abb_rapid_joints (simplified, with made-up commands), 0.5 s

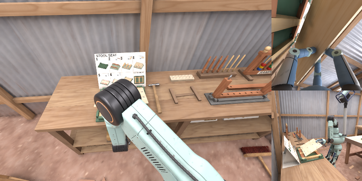R joints -43 60 120 44 -94 0, 500 259 947, 100 -1 -1, 1 0 100, 2, tips 0 -10 142, 5 7 142, -5 7 142. Torso joints 313. Base. Head -5 48. Camera 48 203 1563, 67 -6 -74, -9 -100 0
MoveAbsJ [-43.4,59.5,120.3,44.0,-94.3,0.0], v10, fine, tool0;
g_MoveTo 1.9;
Set_thumb [0.0,-9.8,141.6];
Set_index [5.0,7.0,142.2];
Set_middle [-4.8,7.0,141.8];
Set_torso [312.6];
Set_base [0.0,0.0,0.0];
Set_head [-4.9,48.0];

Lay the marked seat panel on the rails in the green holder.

MoveAbsJ [-43.7,63.4,117.0,44.8,-94.8,0.4], v50, fine, tool0;
g_MoveTo 21.0;
Set_thumb [0.0,11.1,127.8];
Set_index [-19.5,-11.0,117.7];
Set_middle [18.4,-10.8,118.8];
